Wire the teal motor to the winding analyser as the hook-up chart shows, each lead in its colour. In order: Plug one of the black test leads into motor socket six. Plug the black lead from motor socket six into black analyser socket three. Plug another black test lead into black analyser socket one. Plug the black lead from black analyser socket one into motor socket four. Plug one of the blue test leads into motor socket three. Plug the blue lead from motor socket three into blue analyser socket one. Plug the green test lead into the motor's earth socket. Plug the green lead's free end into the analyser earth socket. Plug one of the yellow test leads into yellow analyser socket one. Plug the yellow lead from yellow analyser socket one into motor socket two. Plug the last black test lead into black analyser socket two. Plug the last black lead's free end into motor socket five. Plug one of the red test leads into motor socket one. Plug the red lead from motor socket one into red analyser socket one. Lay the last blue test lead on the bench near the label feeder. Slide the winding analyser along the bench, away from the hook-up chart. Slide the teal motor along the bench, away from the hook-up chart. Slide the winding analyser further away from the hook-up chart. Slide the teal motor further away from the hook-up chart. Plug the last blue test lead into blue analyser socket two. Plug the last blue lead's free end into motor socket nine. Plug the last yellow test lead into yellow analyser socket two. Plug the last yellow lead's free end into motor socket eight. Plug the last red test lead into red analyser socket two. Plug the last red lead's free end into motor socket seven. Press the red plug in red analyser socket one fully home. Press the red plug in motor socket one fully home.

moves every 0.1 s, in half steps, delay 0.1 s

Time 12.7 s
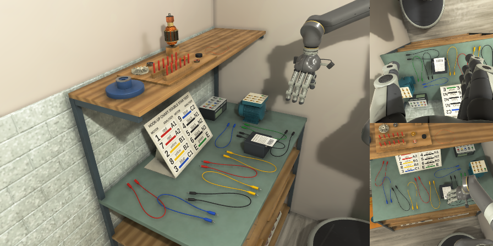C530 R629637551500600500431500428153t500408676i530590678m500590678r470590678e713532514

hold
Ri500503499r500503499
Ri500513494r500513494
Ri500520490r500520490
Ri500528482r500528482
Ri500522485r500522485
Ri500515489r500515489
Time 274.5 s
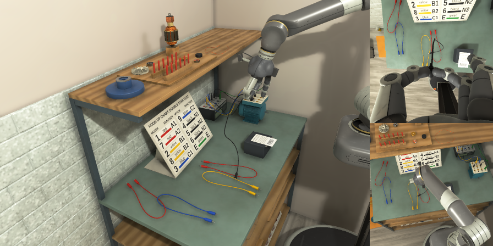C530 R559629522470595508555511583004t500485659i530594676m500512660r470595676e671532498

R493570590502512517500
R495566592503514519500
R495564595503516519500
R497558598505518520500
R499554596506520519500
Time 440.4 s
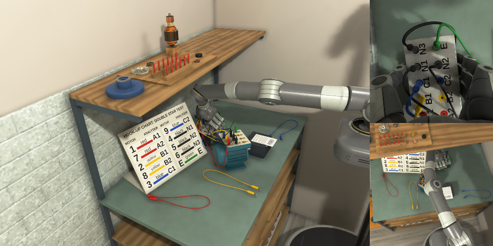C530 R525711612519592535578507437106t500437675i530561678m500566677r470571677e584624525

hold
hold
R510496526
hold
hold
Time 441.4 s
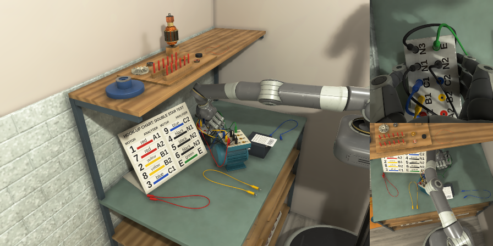C530 R525711613520592535576508436106t500437675i530560678m500566677r470571677e584625527

R509496522t500531498i500482500m500478500r500477501
R505496512503502500500t500525500i500486501m500482501r500479502
R501498501500500500500t500505503i500500502m500495502r500491503
R501498501t500491502i500514501m500507501r500504502
Rt500484500i500515500m500510501r500509501
R501502504t500482498i500518498m500513499r500509500
R499502501t500487498i500510499m500514499r500506500
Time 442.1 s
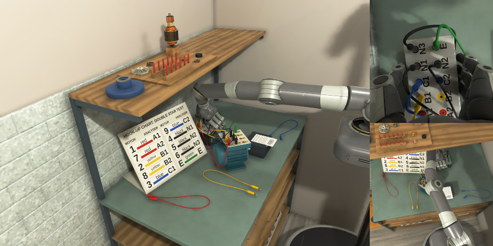C530 R525711613520592534577507436118t500430677i530570679m500571679r470576678e584625526

Rt500494499i500505499m500508499
Rt500499500i500501500m500502500r500499500
Rm500498500
R501500501
R503500503m500498500r500499500
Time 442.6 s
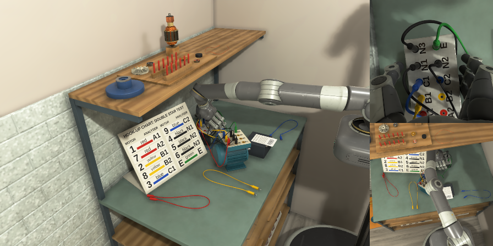C530 R525711613520592535576507436139t500419676i530580678m500581678r470580678e584625526

hold
hold
hold
R497492497503496500500
R497486494504492502500
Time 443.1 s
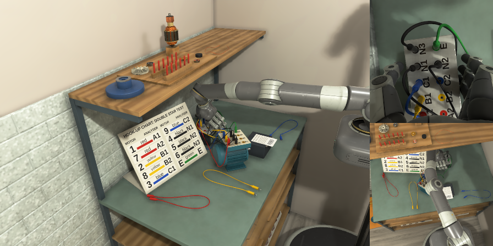C530 R525710613520591536577508437138t500418676i530580678m500579678r470580678e584624525

R496480490506488500500
R496476490507486499500
R495472488508484500500
R495468486510482502500
R497464481514486503500
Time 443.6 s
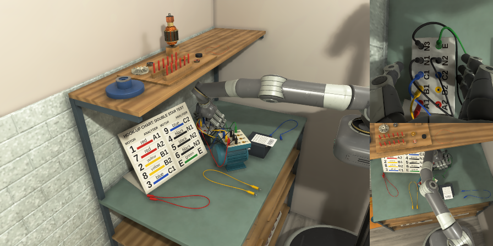C530 R524704611514589543584512448138t500418676i530580678m500579678r470580678e582617516

R497460479520490506500
R500454473525490510500
R503450470526490511500e505472393
R508450468522486509500e507480398
R511452468515478505500e516468414
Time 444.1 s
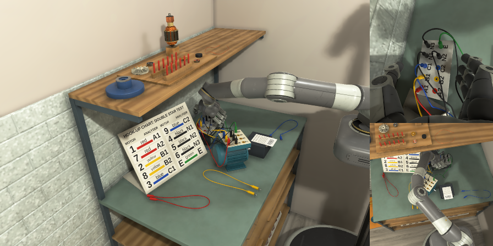C530 R524691603499578562588530464138t500418676i530580678m500579678r470580678e583604487

R518454467508472500500e528436442
R524456464502466496500e538408470
R527462462497462494500e548394494
R530466459497460494500e559386508
R534468458499460493500e568384524
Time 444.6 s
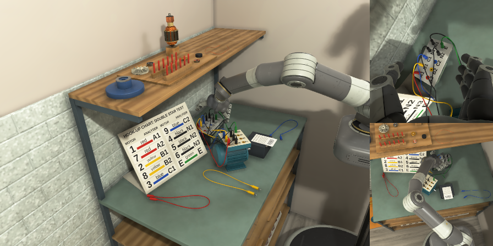C530 R530679593479577561596529497138t500418676i530580678m500579678r470580678e595579480

R536470459497462494500e572394534
R521482475497476497500
R506494492
hold
hold
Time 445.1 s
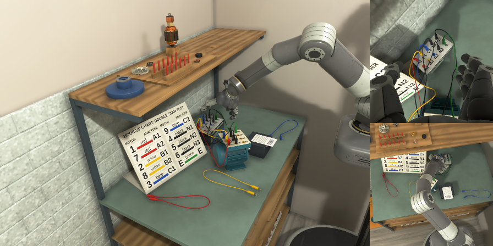C530 R534675587470578556595526515138t500418676i530580678m500579678r470580678e605564485

hold
R501500501500500500500
R507494490499490499500t500491500i500508500m500508500r500508500
R524480473499472496500t500492501i500510500m500506501r500509500
R536466462499460493500i500509500m500506501r500509500
